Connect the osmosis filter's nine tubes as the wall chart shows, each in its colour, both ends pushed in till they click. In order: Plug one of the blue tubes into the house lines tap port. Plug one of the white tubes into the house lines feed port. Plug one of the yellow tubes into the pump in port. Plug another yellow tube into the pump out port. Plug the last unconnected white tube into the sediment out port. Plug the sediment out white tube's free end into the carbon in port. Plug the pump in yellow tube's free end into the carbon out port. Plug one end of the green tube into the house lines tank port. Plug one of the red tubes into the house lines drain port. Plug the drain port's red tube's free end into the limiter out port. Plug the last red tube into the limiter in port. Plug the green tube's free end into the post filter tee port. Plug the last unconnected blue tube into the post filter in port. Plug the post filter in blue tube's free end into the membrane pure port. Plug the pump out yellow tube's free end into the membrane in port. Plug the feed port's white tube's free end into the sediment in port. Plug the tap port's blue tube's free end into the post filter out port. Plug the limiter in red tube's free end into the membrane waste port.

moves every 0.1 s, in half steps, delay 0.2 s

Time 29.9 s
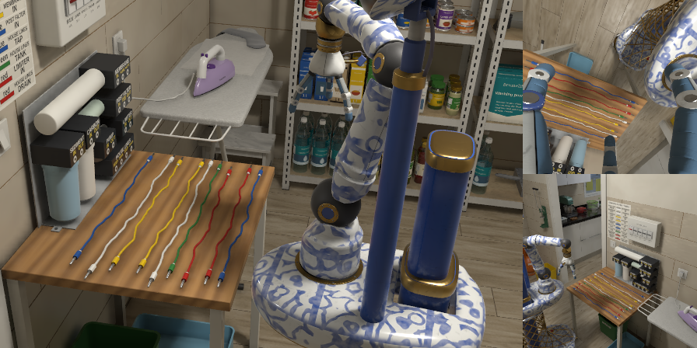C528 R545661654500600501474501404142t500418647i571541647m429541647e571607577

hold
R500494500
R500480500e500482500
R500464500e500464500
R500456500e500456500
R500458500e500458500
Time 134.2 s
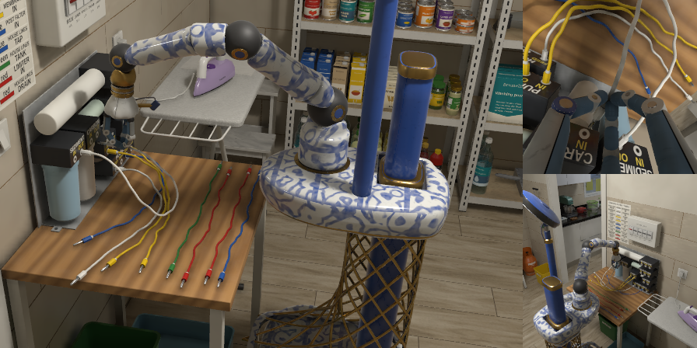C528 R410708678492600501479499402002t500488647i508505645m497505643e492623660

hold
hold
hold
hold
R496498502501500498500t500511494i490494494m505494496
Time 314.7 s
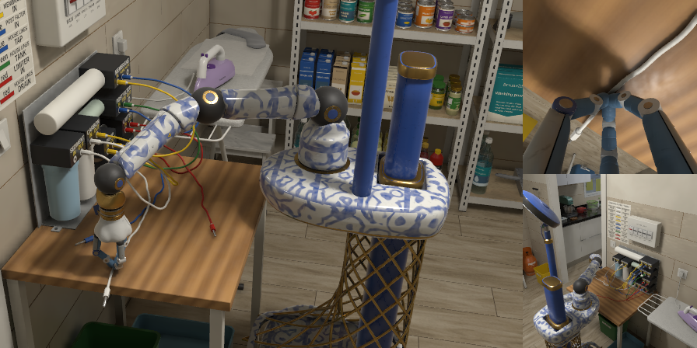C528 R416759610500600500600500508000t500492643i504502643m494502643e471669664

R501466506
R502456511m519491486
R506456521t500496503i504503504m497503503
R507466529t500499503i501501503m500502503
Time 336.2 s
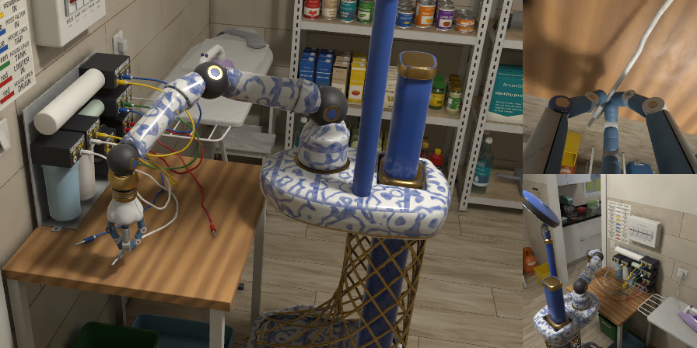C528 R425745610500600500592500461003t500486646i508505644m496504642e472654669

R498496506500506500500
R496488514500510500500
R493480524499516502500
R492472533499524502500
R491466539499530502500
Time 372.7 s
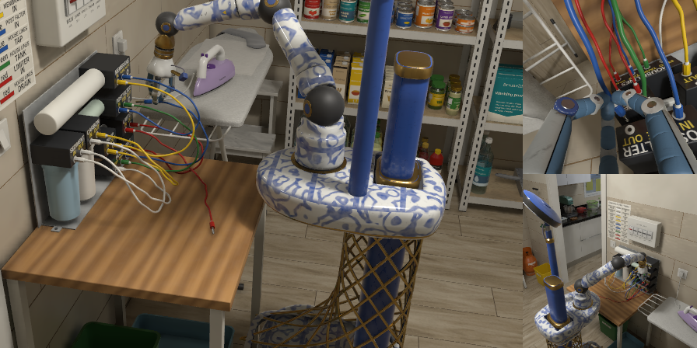C528 R424706758483598503410485459001t500492645i509506646m494500644e514625745

hold
hold
hold
hold
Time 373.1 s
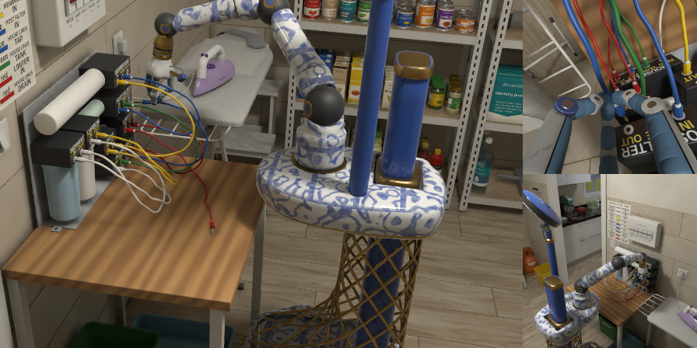C528 R424706757482598503410485459001t500492645i509506646m494500644e513625745

hold
hold
R496500502499502504500t500519488i473484479m523490482
R492500504500504507500t500521486i471483476m525489480
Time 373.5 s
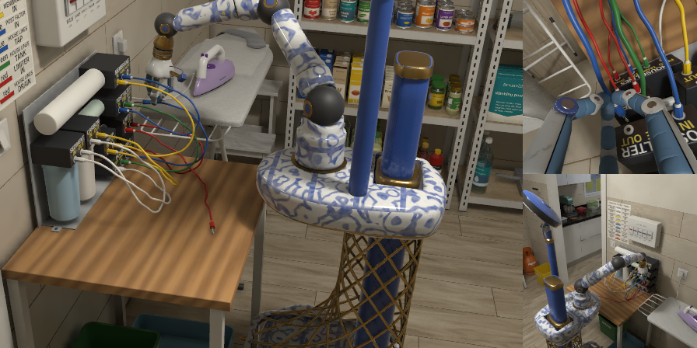C528 R424706757482598503410485459001t500492645i509506646m494500644e513625745

R488498507501504510500
R484500506501504513500m526489479
R484500506
R485500504501502503500
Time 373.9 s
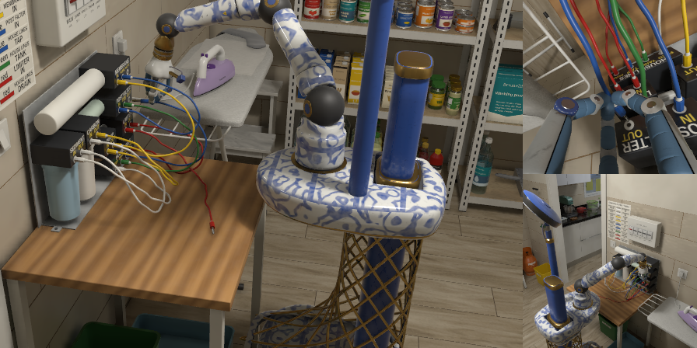C528 R421706759475597504410478461000t500492645i509505646m494500644e515625745

R481500504
R479498503
R483498503
R487500501m525489480
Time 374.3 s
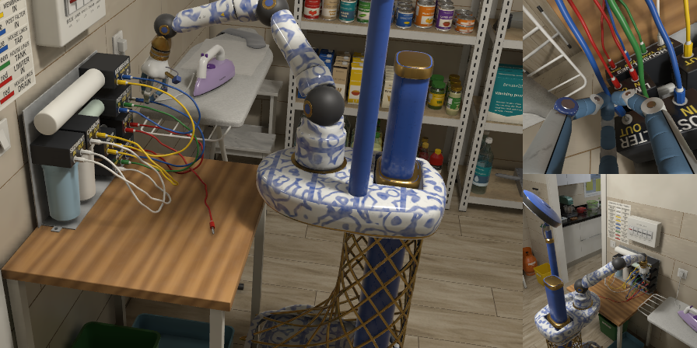C528 R417706760474597504410478462000t500492645i509505646m494500644e512627745

R490500501t500514491i479488484m518493487
Rt500501497i494496495m504502497
R497498501t500492501i505503500m492508502
Rt500491502i506504501m490510504
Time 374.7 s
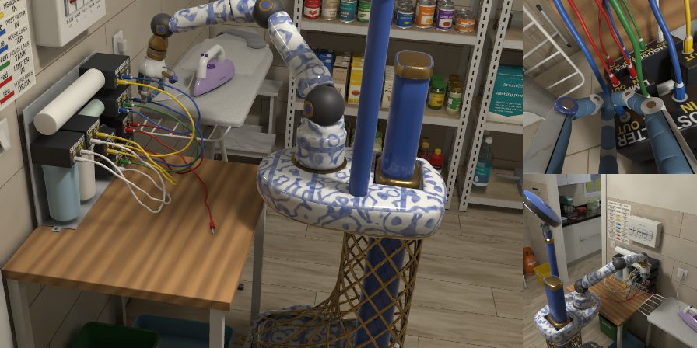C528 R415706760474597504410478462001t500491645i510505646m494499643e510628745

Rt500491502i505505501m490510504
Rt500495501i505504501m492508503
Rt500499500m495506502
R500500500501500503500t500501500m499502501
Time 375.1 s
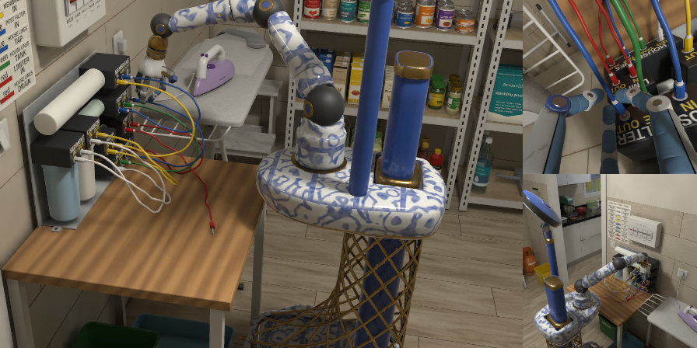C528 R415706760474596504410477462021t500481647i516509647m484509647e510628745

R504502501502500516500m502499500
R510504499504502527500t500501500i499500500m503497499
R517504497504502534500i499499500
R515506496504502534500t500503500i498498500m503497499
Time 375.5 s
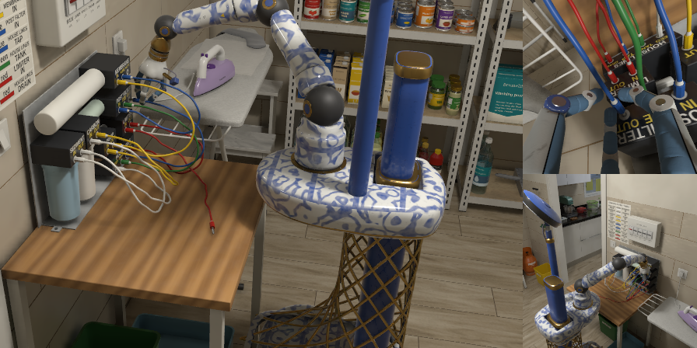C528 R415706760464593507413469462023t500482647i517511647m483510647e516625746

R515506496504502534500t500501499i499499499m502499499e540462483
R514504497502502533500t500507497i491494495m510495495e528460473
R510502499501502520500t500515492i480489488m520489488e513476480
Rt500522488i473484481m527484480e503494495
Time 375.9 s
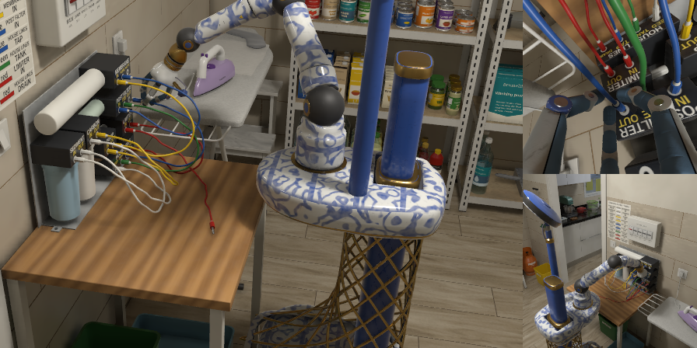C528 R418707759441580510423448462015t500485646i515508646m487508646e525616742

Rt500495503i505503503m494503504
Rt500502500i494496498m505498498
Rt500512494i483490489m516492490
R498500499t500522486i473485479m524487481
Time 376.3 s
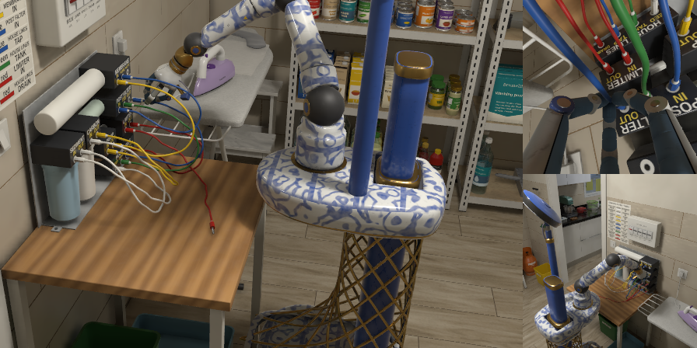C528 R418707760439579511424446463006t500488645i511506645m493503643e525615741

R493498500i474485480e496502499
R487498501e489504498
R482498502t500519488e485504497
R478498504e484506499
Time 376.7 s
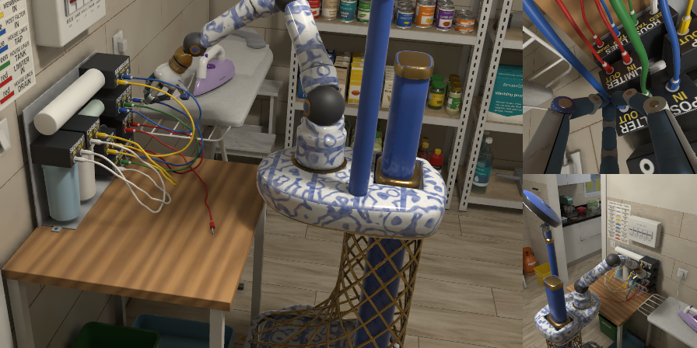C528 R417706760439579511424446463001t500491644i509505644m494502643e524616741

R475498505e482508502
R472500503e483510503
R471500504e483512503
R471502504e483512503
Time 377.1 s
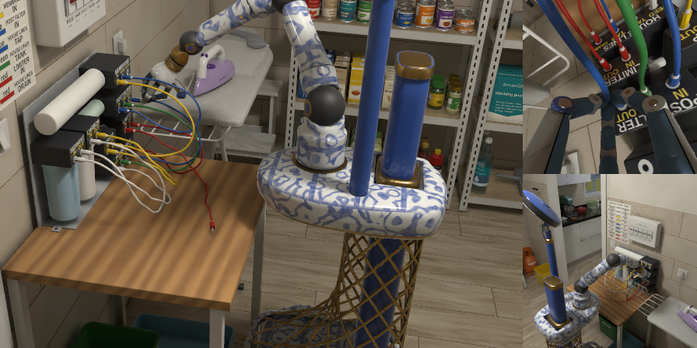C528 R414706760440579511424447463000t500491644i510502643m495499642e522617741

R482500502e489506502
Re493504500
hold
hold
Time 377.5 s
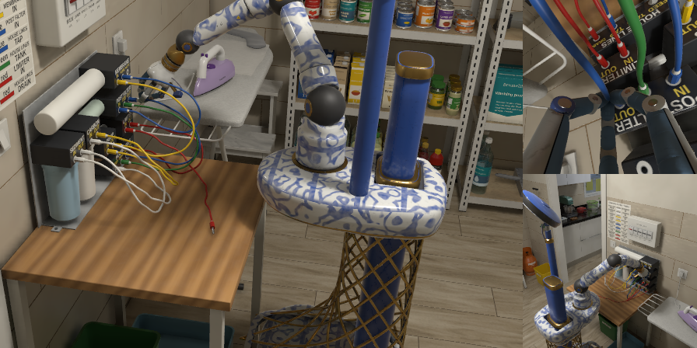C528 R412706761440579511424447463001t500490644i510502643m495499642e521618742

hold
R484502502
hold
R490502501
R496502499i475489482m521491483
R500502500t500513492i481493488m514495490
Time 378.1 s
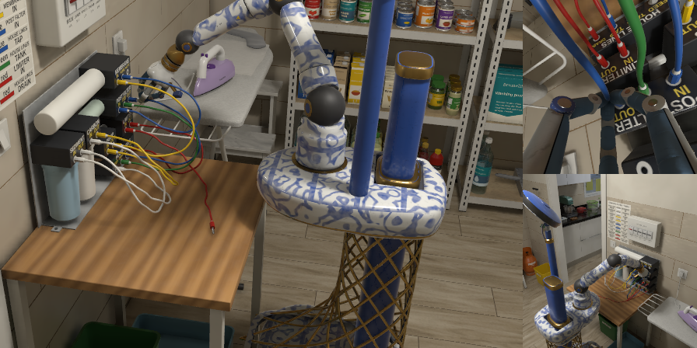C528 R413706761440579511424447463001t500490644i510502643m495499642e521618741

R503502499t500500499i495501498m500504500
R501502498t500491502i506507503m489510504
R498500499t500490502i507508503m487511505
R500496500t500490502i507509503m485511505
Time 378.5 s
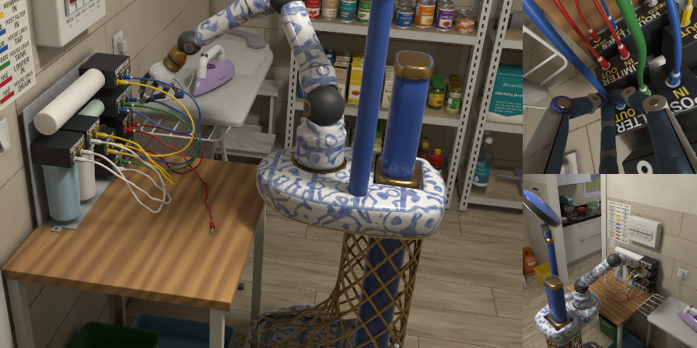C528 R414706760439579511424447463005t500487645i512503644m494501642e522617741

R507490500t500495502i504504502m493505503
R522476496t500499501i501501501m498501501
R536462493t500501500m501499500
R544450495500496500500
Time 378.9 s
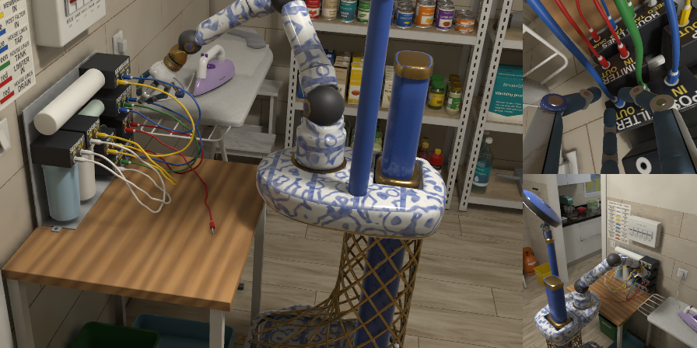C528 R416703760439579511424447463027t500478647i518511647m481511647e524615740

R544442498501492498500
R536432504503484495500
R526426508506476492500
R521430504508470491500
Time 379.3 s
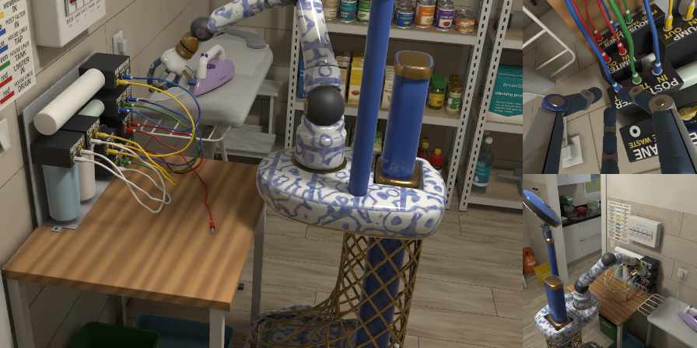C528 R425690759439579509426448457025t500480647i517510647m482510647e537610739

R519440496509466489500
R520456480509464489500
R524472468509464489500
R527486456509466489500
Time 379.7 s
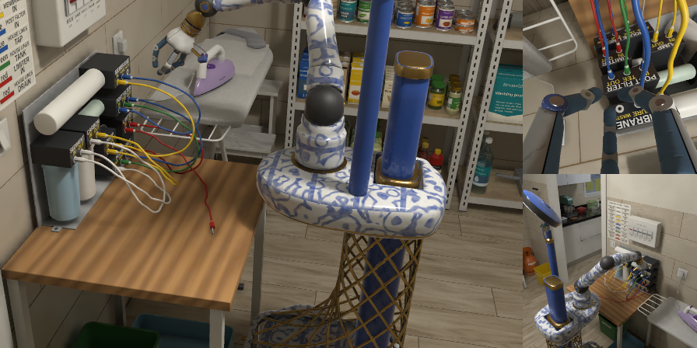C528 R430677758444583500436457436024t500480647i517510647m482510647e544612743

R528500447509466489500
R531512439508464491500
R533522433508466491500
R533530428509466489500
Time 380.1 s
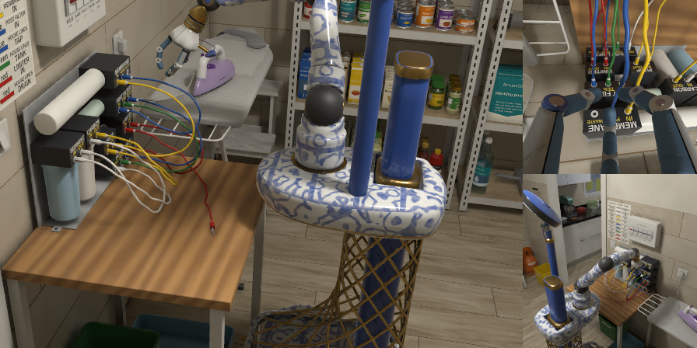C528 R437676746451587493453467418024t500480647i517510647m482510647e548612742

R534536424509464489500
R535544422509464489500
R536548421509466489500
R536552421508466488500
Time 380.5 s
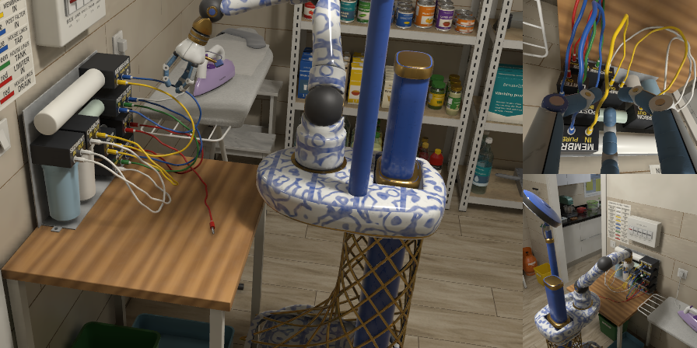C528 R445686727461591489477479405025t500480647i517510647m482510647e549610741

R536554423508464488500
R536558423509464489500
R535560425511466491500e464500496
R534560427509466489500e457500496
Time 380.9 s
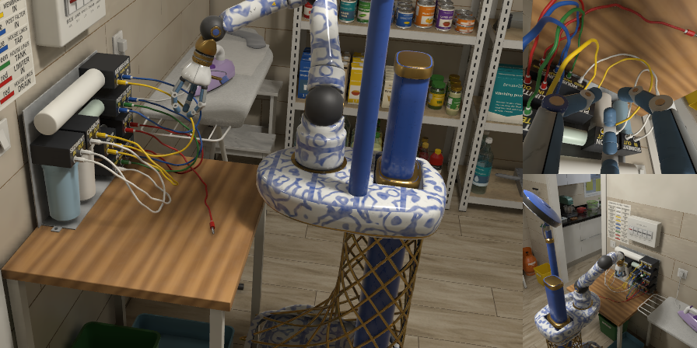C528 R453697711470594487499486401025t500480647i517510647m482510647e545609739

R534560431509466489500e450500488
R533558436509466489500e446500483
R530556436508468491500e443500481
R532554437508468491500e438502478
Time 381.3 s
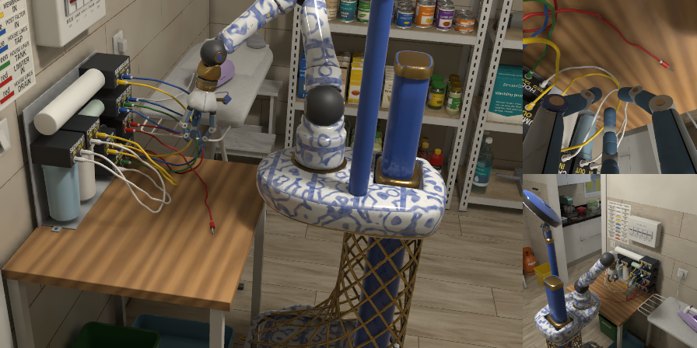C528 R460711695481597488525493403024t500480647i517510647m482510647e534609737

R531554439508468491500e433506475
R533554440510468492500e428510471
R533554440510468492500e424516466
R531552439508468491500
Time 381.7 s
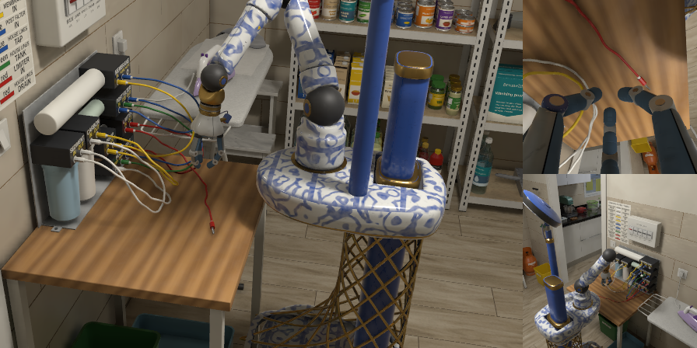C528 R468724681490599492548498412024t500480647i517510647m482510647e518610731

R531552439508468491500
R527550446510472492500
R523548455509478494500
R514536471504486498500
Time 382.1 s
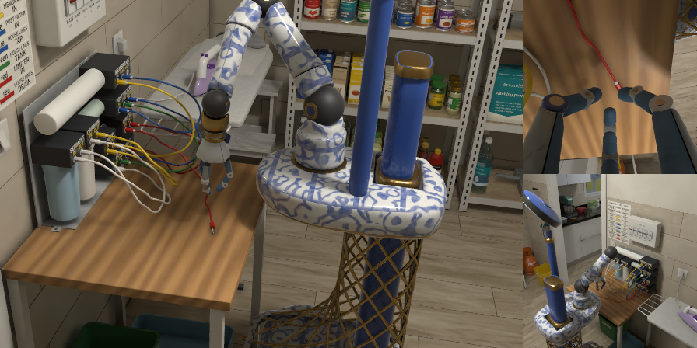C528 R475737668498600498567500426024t500480647i517510647m482510647e500616721

R508524488501492498500
R505512496
hold
hold
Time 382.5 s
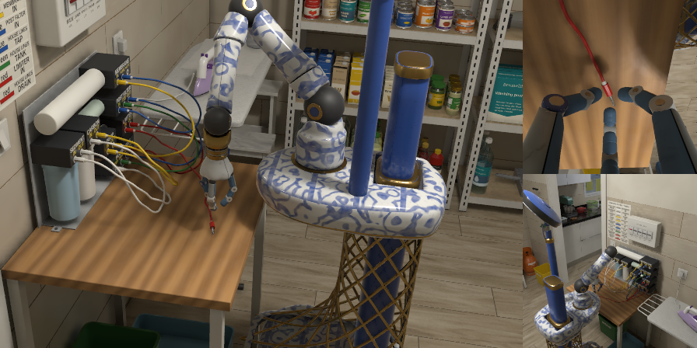C528 R477743664500600500572500431024t500480647i517510647m482510647e493620716

hold
hold
R493510503500504500500
R487522506500510500500
R481532507499516502500
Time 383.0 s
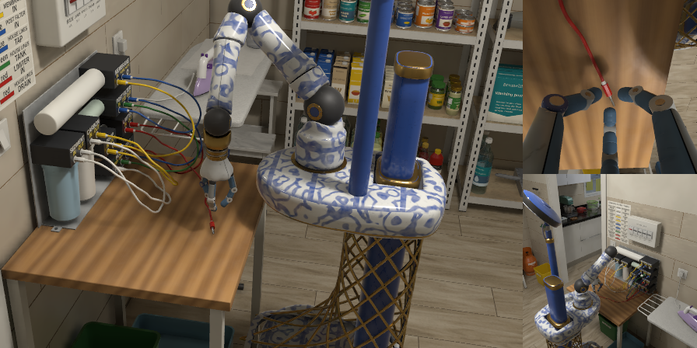C528 R477744664500600500571500430024t500480647i517510647m482510647e493621716

R480538508499518502500
R484536509500514500500
R489530505500508500500
R496524502e484522499
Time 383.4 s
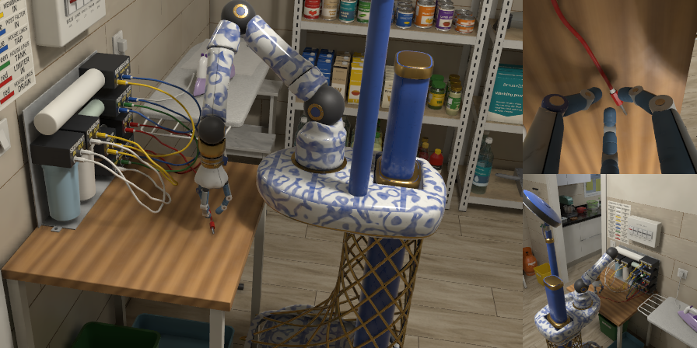C528 R473752666500600500563500422024t500480647i517510647m482510647e488626715

R500520500e487518501
R500516500
R500512500t500503500i497498500m503499500
R500512500t500505500i495497500m505497500
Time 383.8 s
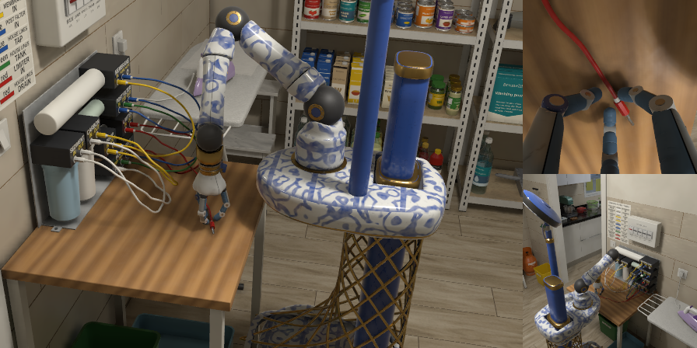C528 R472757666500600500562500421024t500480647i517510647m482510647e484630715

R500512500t500505500
Rt500503499i495497498m504498498
Rt500509496i488493494m512494494
Rt500515492i479488487m520489488
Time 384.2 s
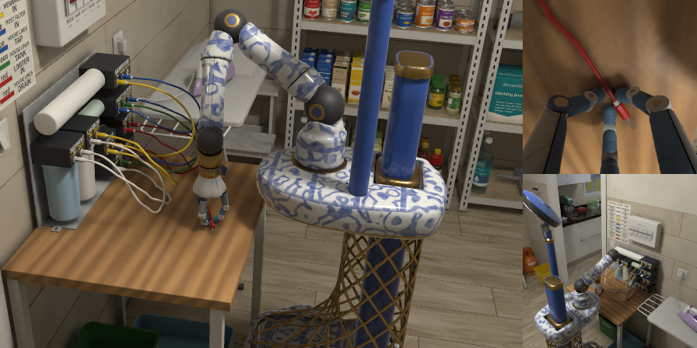C528 R472758666500600500562500421014t500485646i513508646m487507646e484631715

Rt500518490i476486484m523487484
Rm519491487
hold
hold
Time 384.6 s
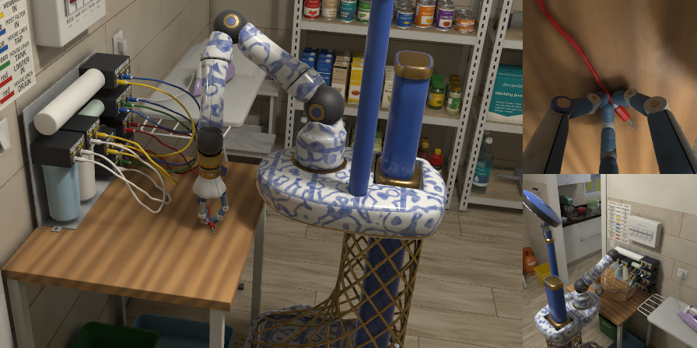C528 R472759666500600500562500421003t500490644i510506644m492500642e483632715

R497496501
R497482501
R500464500
R502450501t500508496i485491491m512498494
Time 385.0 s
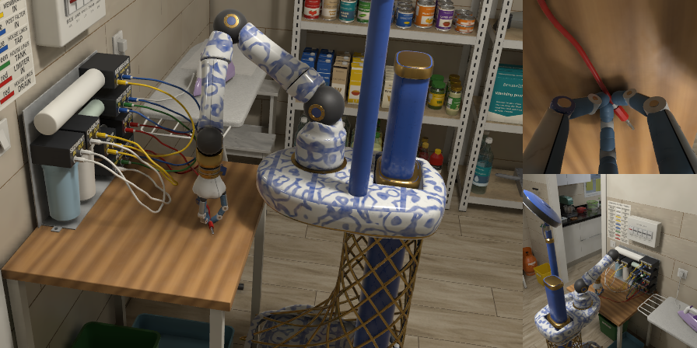C528 R472757666500600500562500421003t500491644i510506644m492499642e484630715

R500450500t500506497i488492493m510500496
R500460500t500508496i485491491m512499494
R500474500t500510495i482489489m515497492
Rt500509495i484490490m513498493
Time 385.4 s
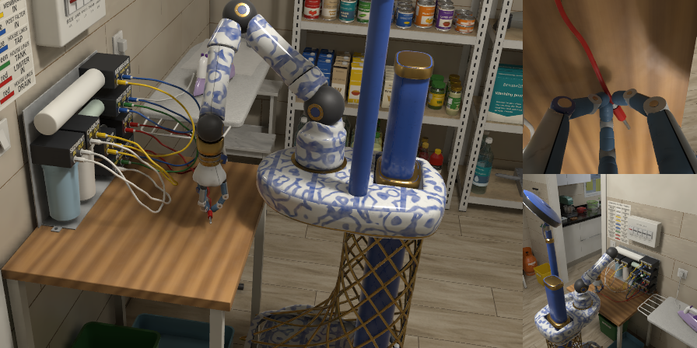C528 R472747666499600500562500421003t500491644i510506645m492499643e491622716

R500498500t500504498i490494495m507502498
hold
hold
hold
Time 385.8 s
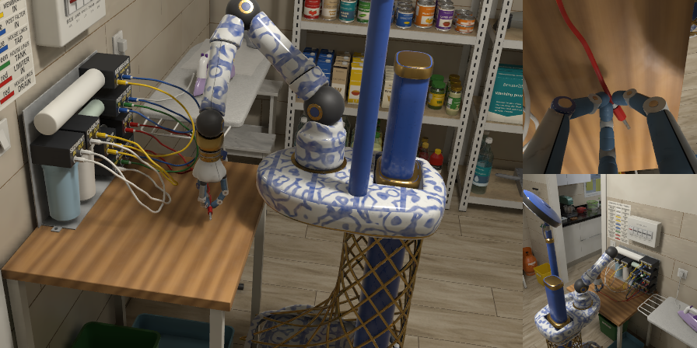C528 R472745666500600500562500421004t500490644i510506645m492499643e492622716

Rt500505498
hold
hold
Ri489493494m508501497
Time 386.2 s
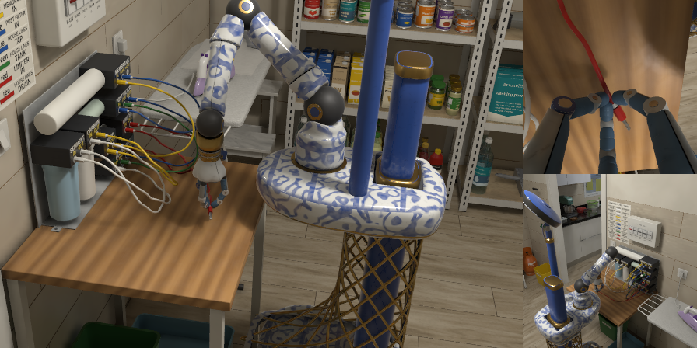C528 R472745666500600500562500421004t500490645i510506645m492499643e492622717

hold
hold
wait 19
R497492508500504500500e507500512
R494484516500510500500
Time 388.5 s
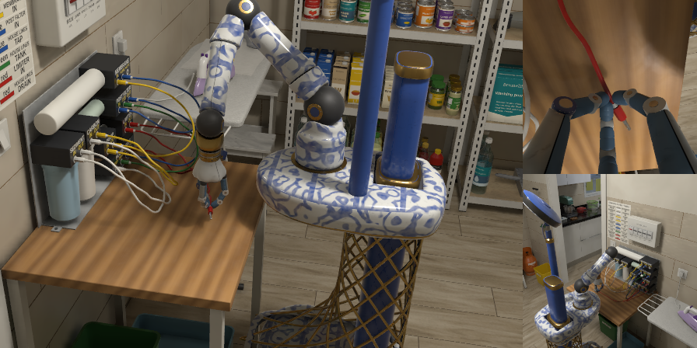C528 R472745666500600500562500421004t500490645i510506645m492499643e492622717

R490472527499516502500
R483458539499522502500
R480448549500528500500
R478442555500534500500t500506497i487492494m509500496
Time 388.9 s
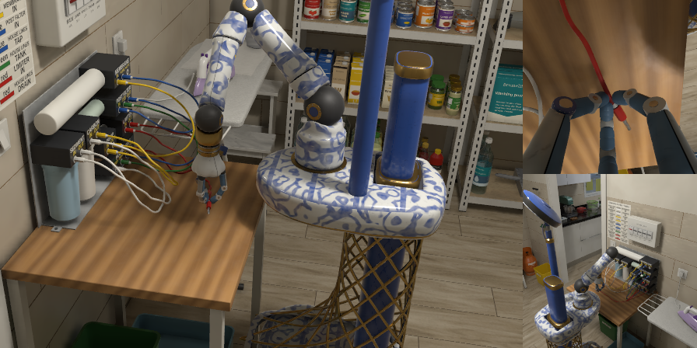C528 R470740670499600499554500416004t500490645i510506645m492499643e499618721

R477440557499534502500t500509495i485491491m511499494e562474529
R476440558499534502500t500511494i482490489m514497492
R475440560499534502500t500513493i480488487m516496490
R475438560500534500500t500514491i478487485m519495488
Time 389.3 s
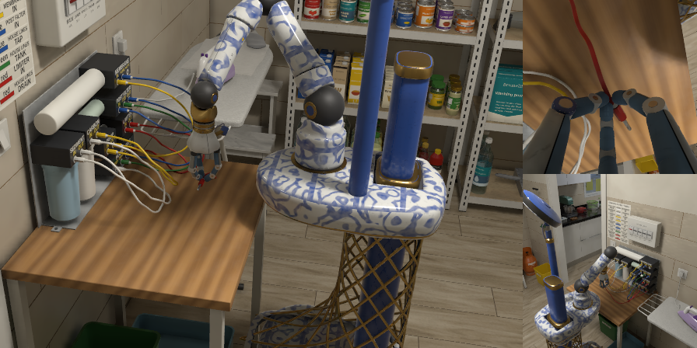C528 R465727683498600499532499405003t500491645i510506646m492499643e513611727

R473436562500536500500t500516490i476486483m521493486
R472436563499536502500
R471434565499536502500e538490508
R471434565500536500500
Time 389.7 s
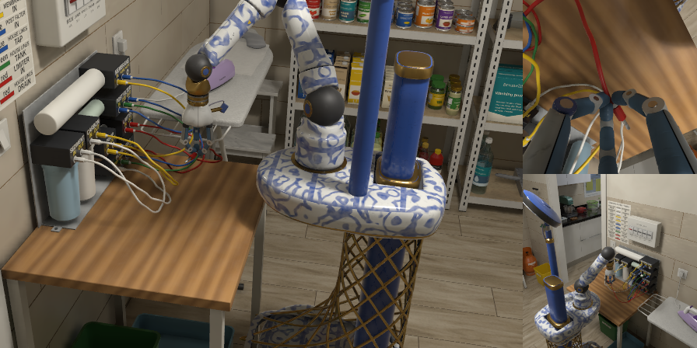C528 R459713696497600499505499400002t500491645i509506645m492499643e524606728

R470436567500534500500
R469436568499534502500
R470438567499534502500
R470440567500534500500
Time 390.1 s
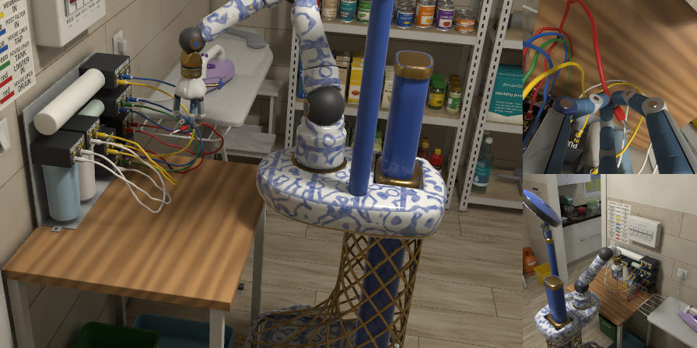C528 R453698711495600498478497402002t500491645i509506645m493499643e530605729

R467444567502534501500
R467448567501534503500
R467452567499534502500
R467456567500534500500
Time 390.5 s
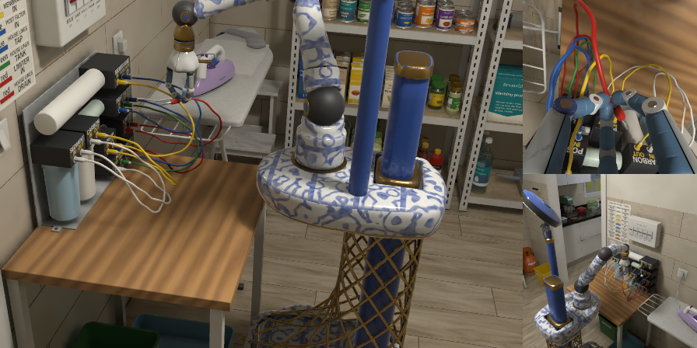C528 R446685726494600499454496411002t500491645i509505645m493499643e529605729

R467464564502534501500
R466470562501536503500
R468482558501536503500
R469494554501534503500
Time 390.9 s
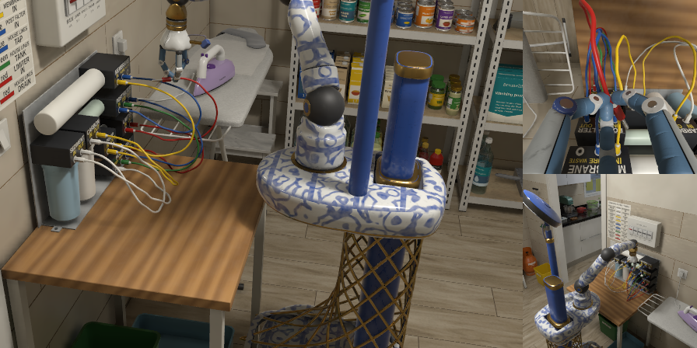C528 R439676741493600499432495427002t500491645i510505645m493499643e523609732

R469508547501532503500
R470520542501532503500
R471530533502528501500
R469532525502522501500
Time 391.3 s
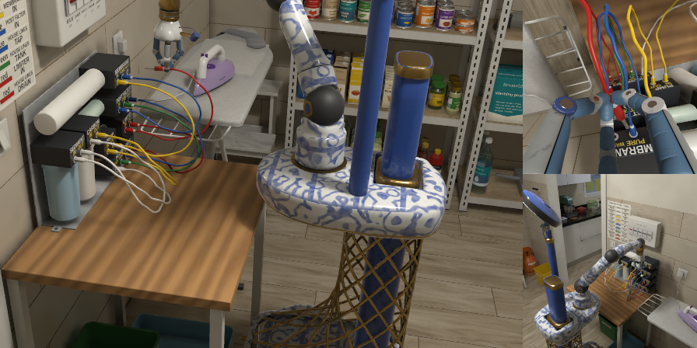C528 R432676753492600500415493447002t500491645i510505645m493499643e516615735

R467526517501514503500
R472522510501508503500t500514492i478488485m518495489
R479514506t500512493i480489487m516496490
R486506503t500506497i487493493m510500496
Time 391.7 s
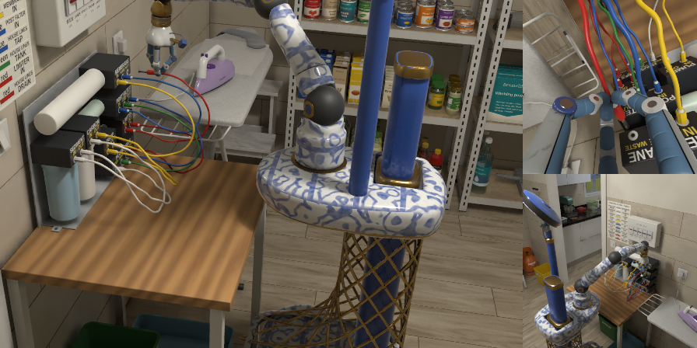C528 R425683758492600501408493461002t500491645i510505645m493499643e509621737

Rt500505497i489494494m508501497
Ri488494494
hold
hold
